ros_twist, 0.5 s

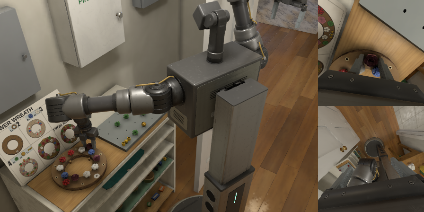R 30 -372 1486, 2 11 -99, -100 -7 -3, 110. L 425 467 890, 0 0 -100, -77 -64 0, 43. Base. Camera -736 764 2031, 67 -42 -62, -55 -83 -3

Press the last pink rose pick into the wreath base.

right_twist: {linear: {x: 0.000, y: 0.000, z: 0.000}, angular: {x: 0.00, y: 0.00, z: 0.00}}
right_gripper: {position: 0.110}
left_twist: {linear: {x: 0.048, y: -0.087, z: 0.092}, angular: {x: 0.00, y: -0.01, z: -0.05}}
left_gripper: {position: 0.043}
cmd_vel: {linear: {x: 0.000, y: 0.000}, angular: {z: 0.000}}
